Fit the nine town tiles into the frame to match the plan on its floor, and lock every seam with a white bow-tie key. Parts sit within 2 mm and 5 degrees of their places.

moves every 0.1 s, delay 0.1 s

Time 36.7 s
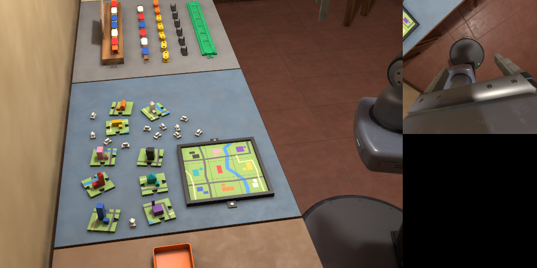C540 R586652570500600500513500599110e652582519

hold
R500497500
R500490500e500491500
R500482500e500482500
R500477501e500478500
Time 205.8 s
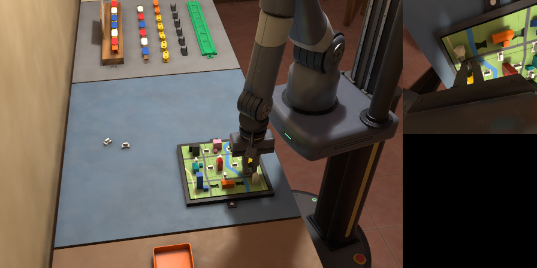C540 R530726475500600500401500484014e539584485

R499486501
R494474503500502500500
R481468508500505500500
R467470512500508500503
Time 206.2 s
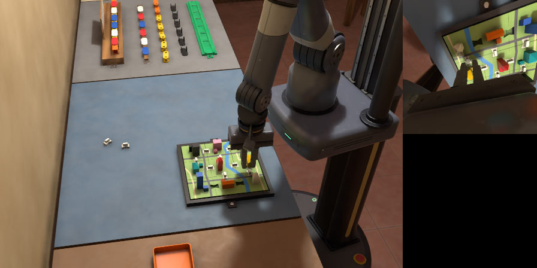C540 R528718476500600500401500486014e543579491

R455476516500510500500
R447482519500513500500
R444490521500514500500
R444497521501514500500
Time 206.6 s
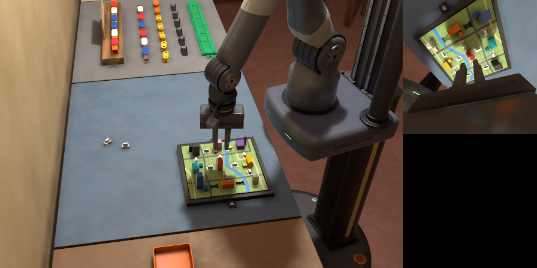C540 R507708483500600499400501503017e542575503

R444502520501514500500
R443506520500514501500
R443508520500513501500
R443510521501514501500
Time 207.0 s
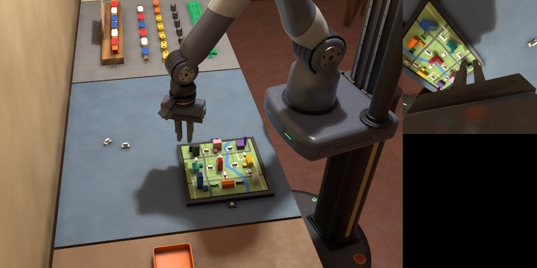C540 R482709492501600499403501524017e530580508

R443511520501514500500
R444512520500514500500
R445512520500514501500
R444513520500514501500
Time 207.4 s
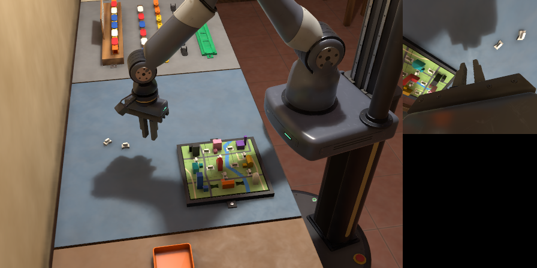C540 R457714500501600500410501544017e514591511

R445513520500513501500
R447513519500513501500
R455513516500511501500
R466513512500508501500
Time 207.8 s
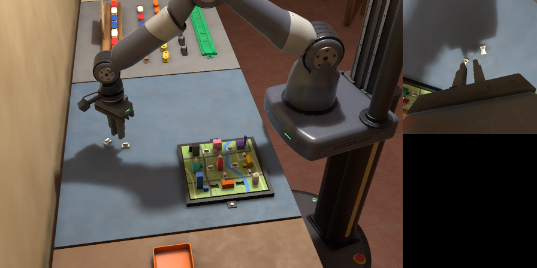C540 R433720508501600500421501561017e500607516

R481513507500505501500
R493511503
R499510500
R501509500
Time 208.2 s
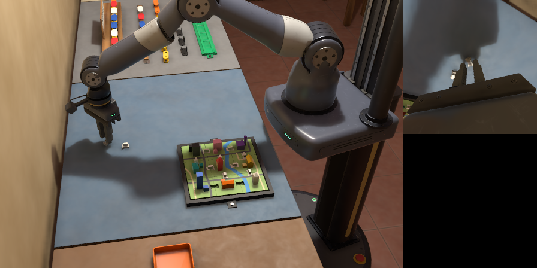C540 R425725511500600500425500566017e495618518

R501505500
hold
R501499500
hold
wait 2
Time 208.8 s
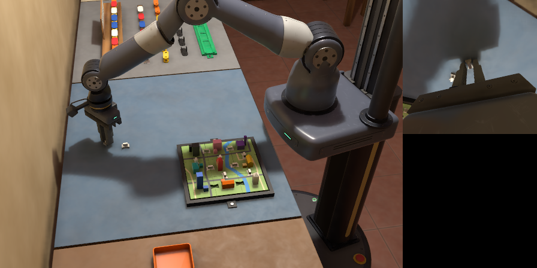C540 R426728511500600500425500566017e494619517

hold
hold
hold
R501499500
hold
hold
R501499500500500500482
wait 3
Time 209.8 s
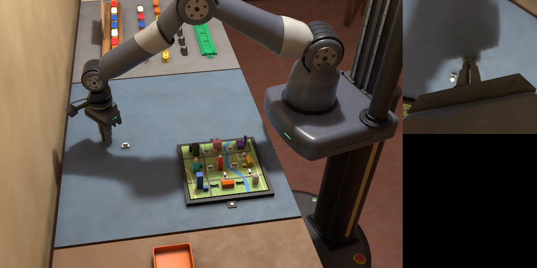C540 R426727511500600500425500566005e494619517

R502497500
R508488497500502500500
R516480491500504500500
R527476484500507500500
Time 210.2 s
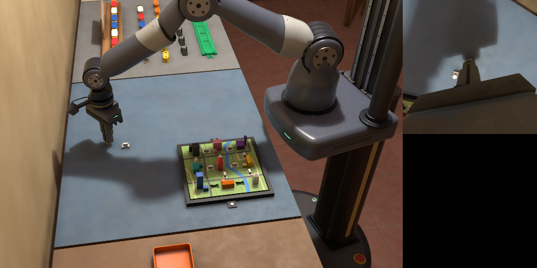C540 R427726510500600500425500567004e495617517

R537478478500509500500
R544481473500510499500
R546484472500511499500
R546487473500512499500
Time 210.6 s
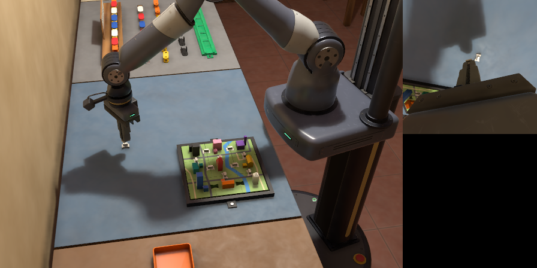C540 R444716499500600500436500577004e505602512

R548488472500512500500
R547489472500511500500
R547490472499511499500
R547492472499511499500
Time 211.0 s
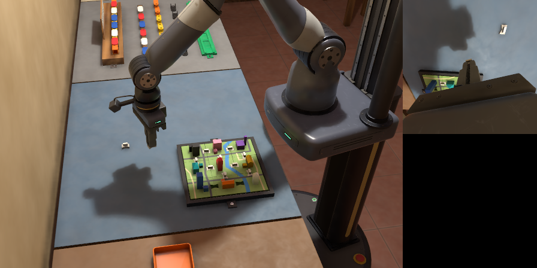C540 R465711487500600500451499587004e517590506

R546493473500511500500
R546493473500512500500
R545494473499512499500
R545497473499511499500
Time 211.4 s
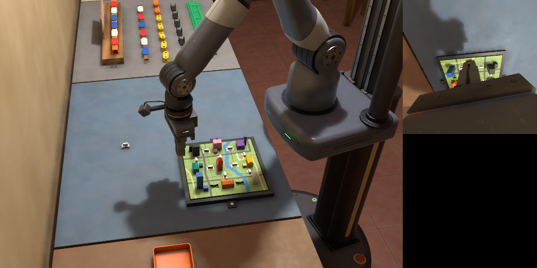C540 R485708475499600500467499594004e529583500

R545499473500511500500
R537502478500509500500
R528505483499507499500
R516511492499504499500
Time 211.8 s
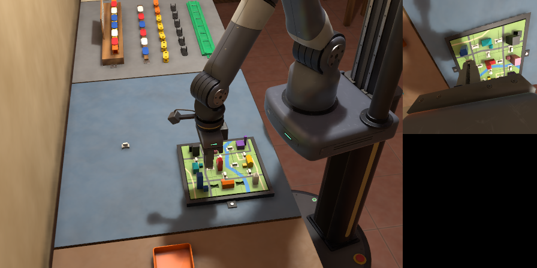C540 R503708464499600500481500598004e539579495

R506516497
R502521500
R500523501500500500500
R500522501
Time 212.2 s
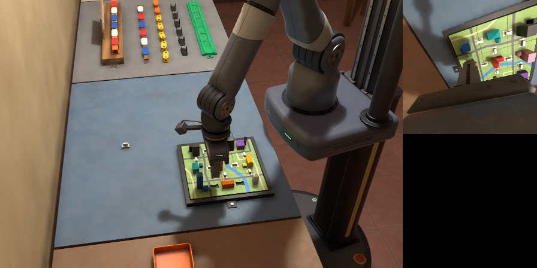C540 R506716462500600500484500599004e537582490

R500518501
R500510501
hold
hold
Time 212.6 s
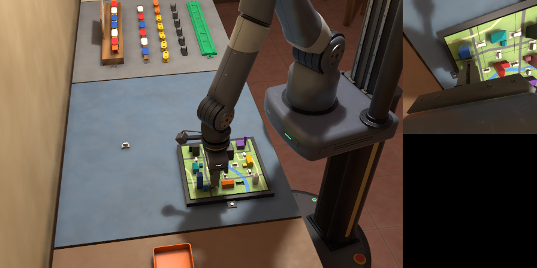C540 R506722462500600500484500599004e532587486

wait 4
R501500501
R500501501
R500502501
R500504501
R501505501
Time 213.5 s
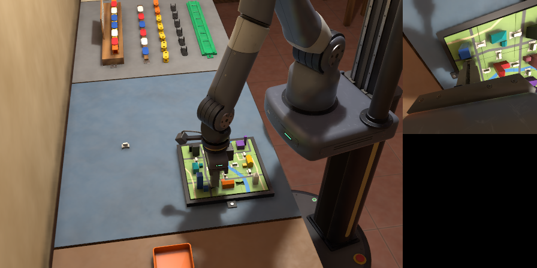C540 R506723462500600500484500599004e532587486

R500505501
R500505501
hold
hold
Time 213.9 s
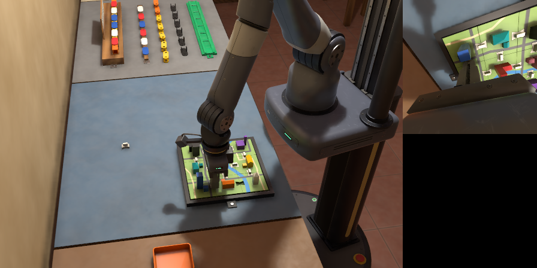C540 R505725463500600500484500599004e531589485

R501500501500500500510
hold
hold
hold
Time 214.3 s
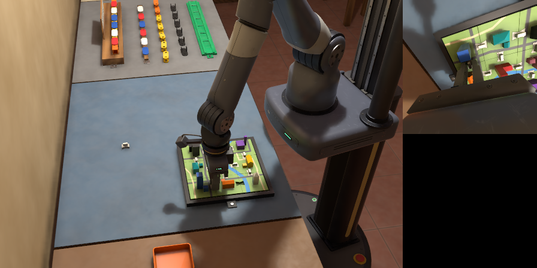C540 R506726463500600500484500599014e531589485

hold
R500492500
R500482500
R500475501
R501472502
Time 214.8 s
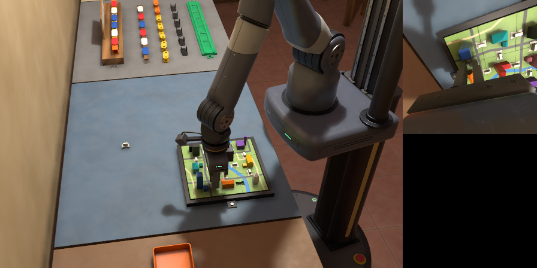C540 R505722462500600500484500599014e533587486

R497474504
R490478508
R477486516
R464493525500499500503
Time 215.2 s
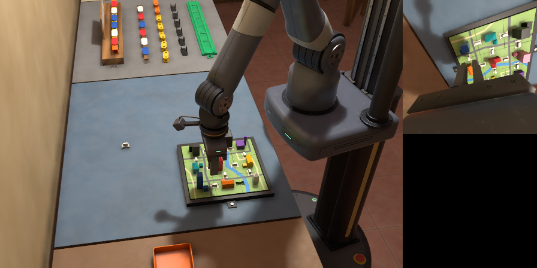C540 R504711464500600500484500599014e538581493

R455500531
R451504534
R449507535
R450509535500499500500
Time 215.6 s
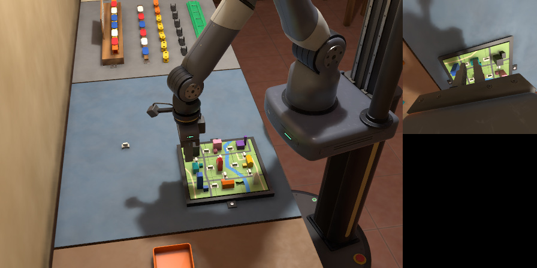C540 R485710476500600500483500599017e529583500

R449511535
R450512535501499501500
R450513536
R452513534500499501500
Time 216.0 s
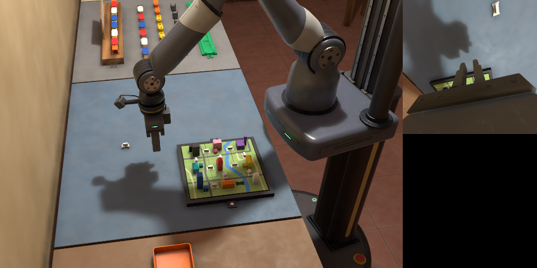C540 R462715491501600500482500598017e515592507

R456513531
R463513526
R476513516
R489513508
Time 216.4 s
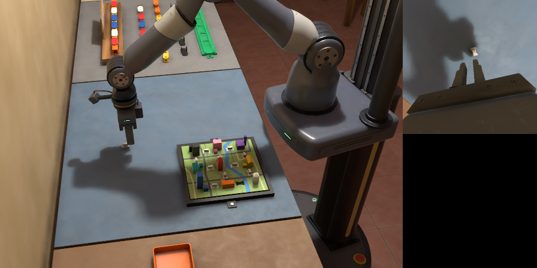C540 R443721504501600500481500598017e503604514

R498511502
R501510501
R501507500
hold
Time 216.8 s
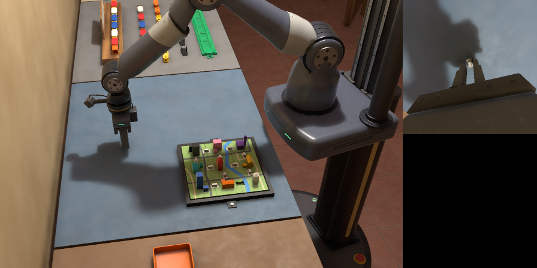C540 R440727506500600500481500598017e500609515

hold
hold
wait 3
R501499501500500500482
hold
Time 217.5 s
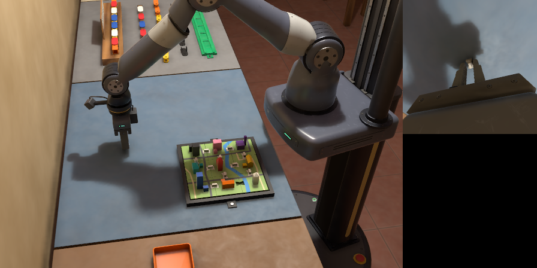C540 R440727506500600500481500598017e499609514

hold
R500499500
R502498499
R509492496
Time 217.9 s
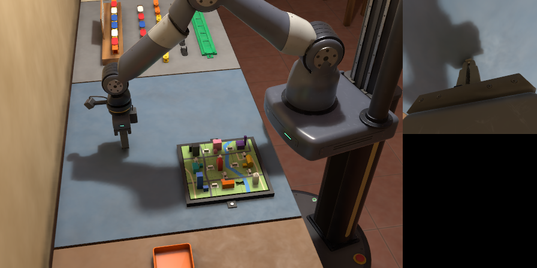C540 R440727506500600500481500598004e499609514

R518486492
R532483484
R545482478
R553481474
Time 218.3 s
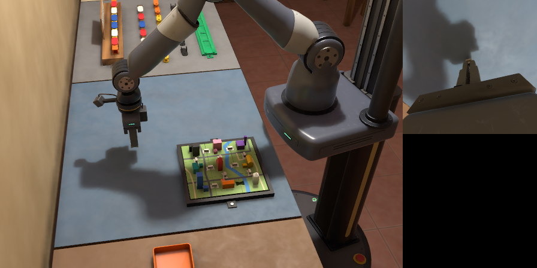C540 R450722501500600500481500598004e505602512

R555481473500501499500
R555482473
R556483473
R556484473499501500500
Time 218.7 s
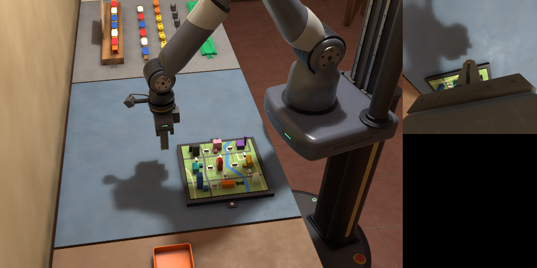C540 R474714489500600500481500598004e519588506

R556486473
R555489473
R555493472500501499500
R554498473
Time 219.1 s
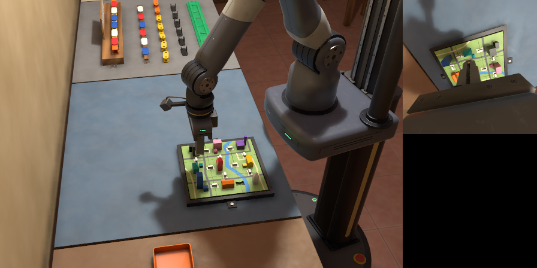C540 R499708477499600500483500598004e535579501

R552504474
R544511478
R534518483
R520522491
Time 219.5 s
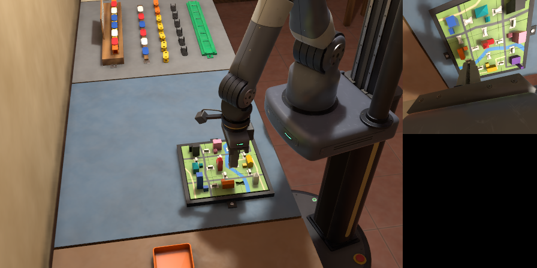C540 R520711467500600500483500599004e545576495

R507522497
R501520500
R500516500
R500509501
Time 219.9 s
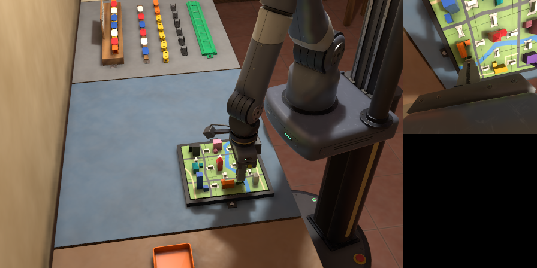C540 R523721465500600500483500599004e542582486

hold
R500499501
hold
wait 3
R500499501500501500500
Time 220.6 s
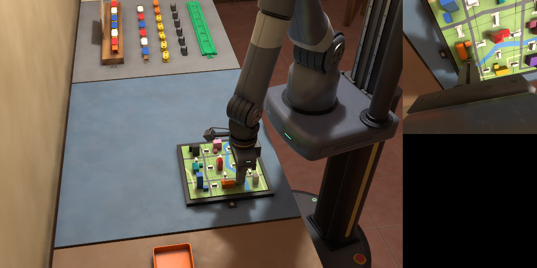C540 R523722465500600500483500599004e540583485

hold
R501501501
R501502501
R500503501
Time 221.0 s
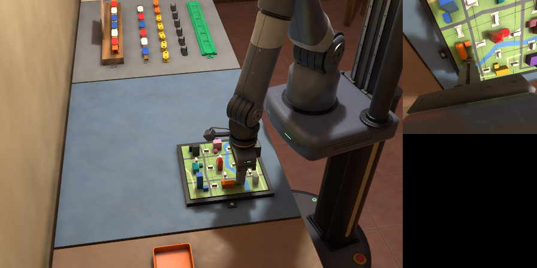C540 R523723465500600500484500599004e540583485

R500504501
R500505501
R500505501
R500504501
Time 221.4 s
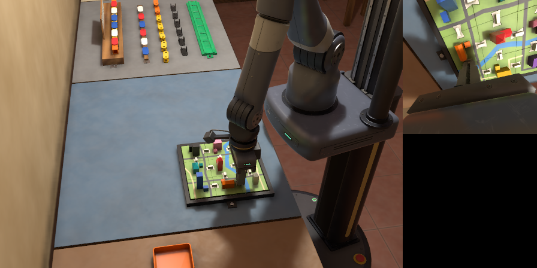C540 R523725465500600500484500599004e539585483

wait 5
R500500501
hold
hold
R500500501500500500510
hold
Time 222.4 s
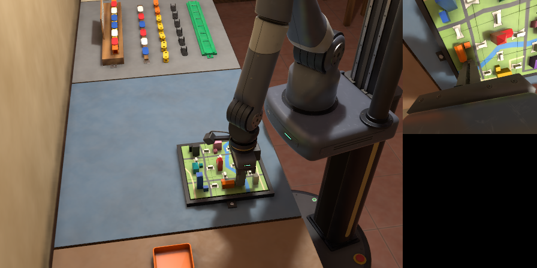C540 R523725465500600500484500599004e538586483

hold
hold
R500497501
R500489501
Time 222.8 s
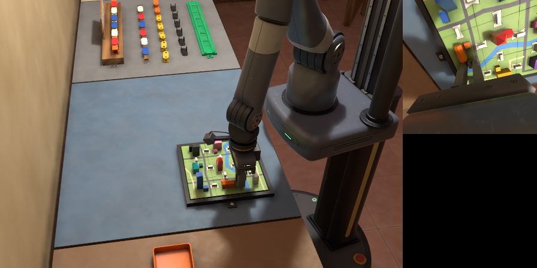C540 R523725465500600500484500599014e538586483

R500478501
R500465501
R501456501
R503452503
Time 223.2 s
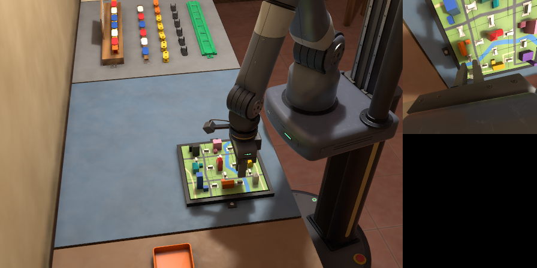C540 R523714465500600500484500599014e544579489

R505452506
R508456509
R509461511
R509471510
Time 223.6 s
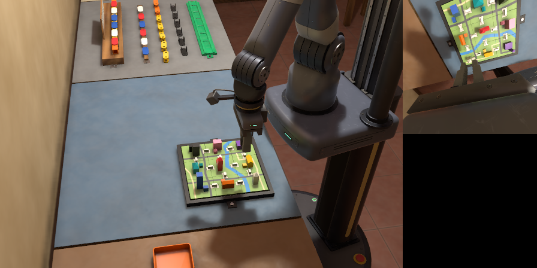C540 R525694468500600500484500599014e558569505

R507481508
R505488506
R503493504
hold
